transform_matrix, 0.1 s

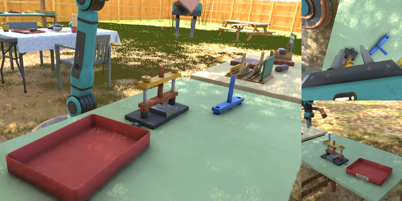R 664 170 262, -1 1 -100, 63 78 0, 49. Base. Camera 1402 -653 372, -70 63 -35, 65 76 6
matrix: -0.777 0.630 -0.005 0.664 0.630 0.777 0.006 0.170 0.007 0.001 -1.000 0.262; gripper: 0.049
base: 0.000 0.000 0.000

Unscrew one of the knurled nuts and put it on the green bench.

matrix: -0.507 0.862 -0.003 0.705 0.862 0.507 -0.003 0.110 -0.001 -0.004 -1.000 0.253
